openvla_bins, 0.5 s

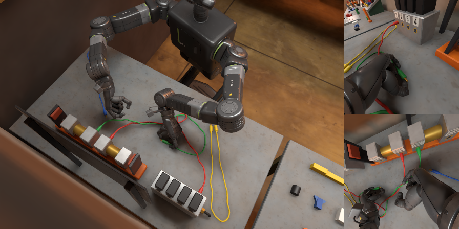R -192 -12 1079, 81 43 41, -59 68 44, 15, tips 18 26 106, 17 68 108, 6 43 74, -10 40 66, -21 39 60. L -32 130 1149, -33 66 67, -70 -65 30, 30, tips 16 -16 112, 16 -79 113, 6 -43 73, -10 -40 65, -22 -39 58. Base. Camera 1943, 2 -44 -90

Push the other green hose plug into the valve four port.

128 129 128 128 128 128 39 128 128 128 128 128 128 128 128 128 128 128 128 128 128 128 132 120 119 128 128 128 131 128 134 127 127 124 128 128 128 128 128 128 128 128 128 128 128 128 128
